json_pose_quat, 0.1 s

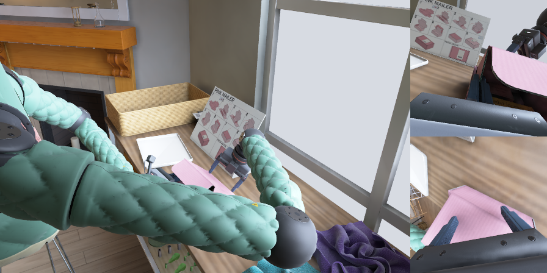R 730 45 100, -28 41 -87, 47 -73 -49, 96. L 618 140 99, 99 5 -14, 6 -100 5, 2. Base. Camera 158 -824 796, 44 78 -45, 87 -50 0
{"right": {"position": [0.730, 0.045, 0.100], "rotation": [0.242, -0.928, -0.273, 0.078], "gripper": 0.096}, "left": {"position": [0.618, 0.140, 0.099], "rotation": [0.000, 0.754, 0.041, 0.656], "gripper": 0.002}, "base": [0.000, 0.000, 0.000]}

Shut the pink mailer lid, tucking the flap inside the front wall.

{"right": {"position": [0.728, 0.046, 0.095], "rotation": [0.242, -0.928, -0.272, 0.076]}, "left": {"position": [0.618, 0.139, 0.100], "rotation": [0.002, 0.753, 0.042, 0.657], "gripper": 0.000}}
